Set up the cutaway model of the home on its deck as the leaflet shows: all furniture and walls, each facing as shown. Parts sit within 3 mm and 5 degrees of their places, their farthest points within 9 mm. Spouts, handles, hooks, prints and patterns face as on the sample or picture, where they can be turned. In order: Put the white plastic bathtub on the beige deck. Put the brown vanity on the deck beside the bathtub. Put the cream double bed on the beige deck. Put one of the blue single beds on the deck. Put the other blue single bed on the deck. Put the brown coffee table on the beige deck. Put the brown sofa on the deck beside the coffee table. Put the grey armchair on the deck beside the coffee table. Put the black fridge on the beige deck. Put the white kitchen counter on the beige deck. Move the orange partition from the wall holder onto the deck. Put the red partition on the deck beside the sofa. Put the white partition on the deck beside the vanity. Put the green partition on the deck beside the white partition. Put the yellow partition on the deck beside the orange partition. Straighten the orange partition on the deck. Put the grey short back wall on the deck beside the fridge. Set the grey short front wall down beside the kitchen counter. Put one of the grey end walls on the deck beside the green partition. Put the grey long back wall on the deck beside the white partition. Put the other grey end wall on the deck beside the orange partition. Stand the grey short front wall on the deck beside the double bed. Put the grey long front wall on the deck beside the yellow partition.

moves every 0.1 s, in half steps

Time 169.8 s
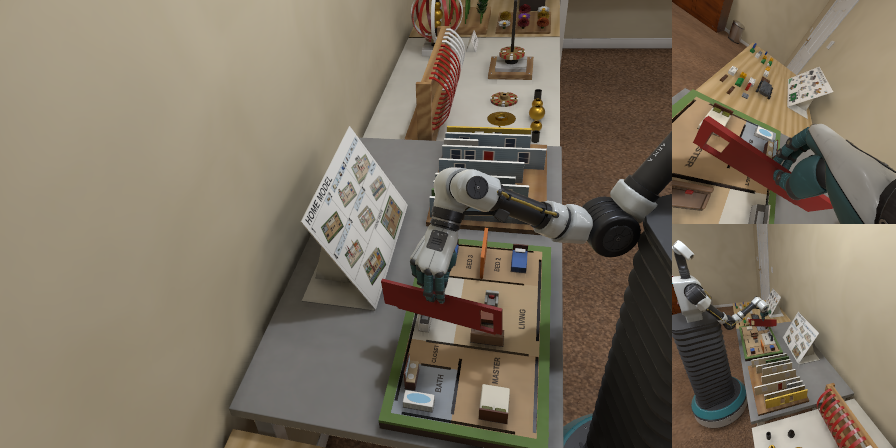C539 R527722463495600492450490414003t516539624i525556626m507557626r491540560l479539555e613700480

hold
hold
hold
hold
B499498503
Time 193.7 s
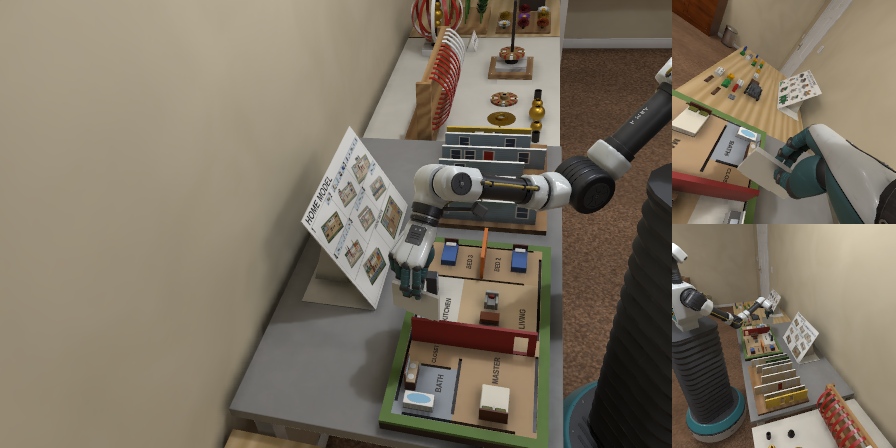C539 R516719463492599486453484413003t516540623i524558626m506558625r490542557l478542551e607689503

R530512423497460499500
R526536436498466501500
R520566452500474500500
R516578470500482500500
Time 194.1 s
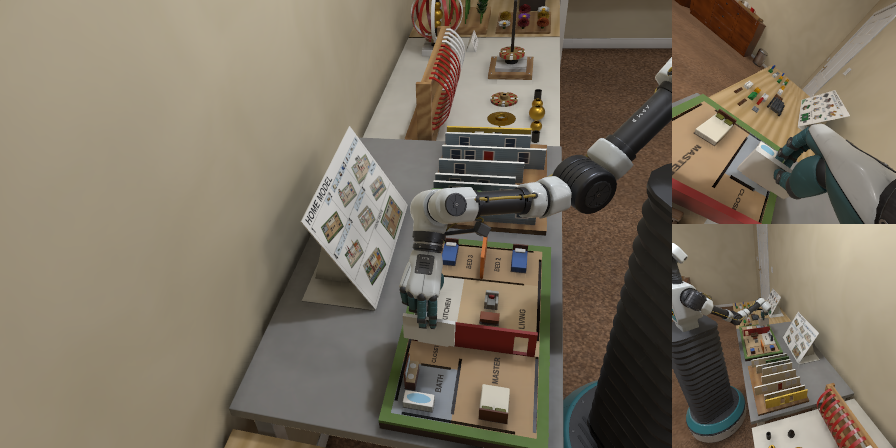C539 R521729451496599485473484405003t516540623i524558626m506558625r490542557l478542551e605685497

R510566486
R505540497
R503516501
hold
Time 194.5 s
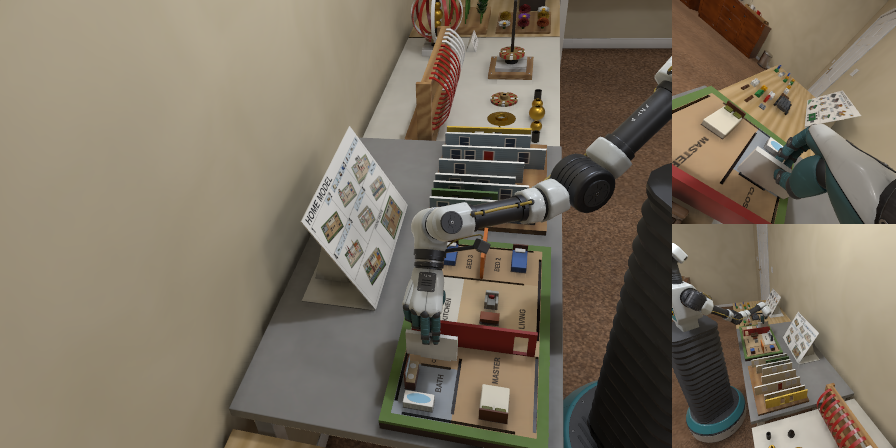C539 R521737451496599484475483405003t516540623i524558626m506558625r490542557l478542551e604684497

R502496499
hold
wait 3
R503496501
R503498501
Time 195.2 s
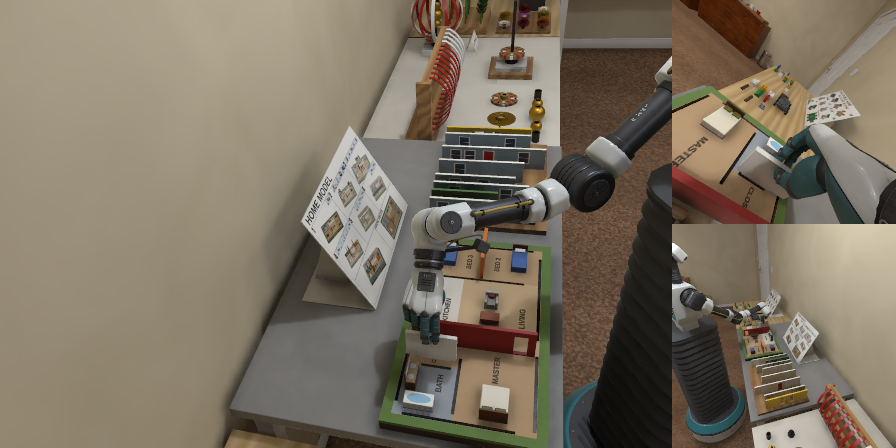C539 R521737451496599484475483405003t516540623i524558626m506558625r490542557l478542551e604684497

hold
hold
R502496499
hold
hold
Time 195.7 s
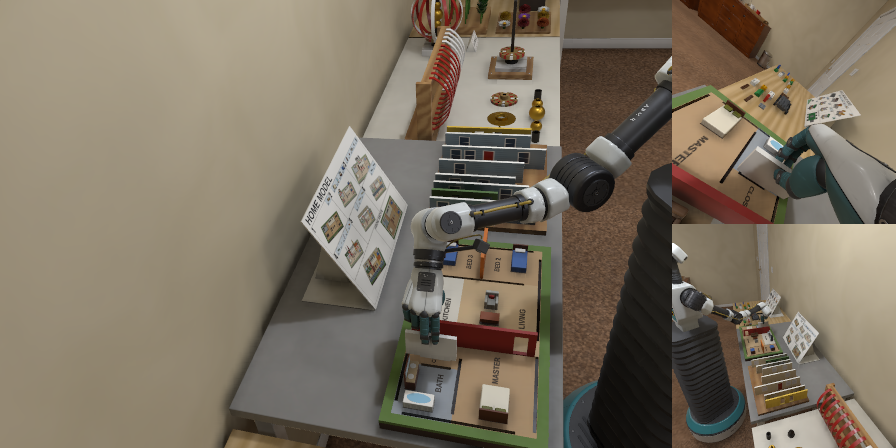C539 R521737451496599484475483405003t516540623i524558626m506558625r490542557l478542551e604684497

R507500495500500507500
R512502492499500513500
R513508491499498513500
R510510493498498511500
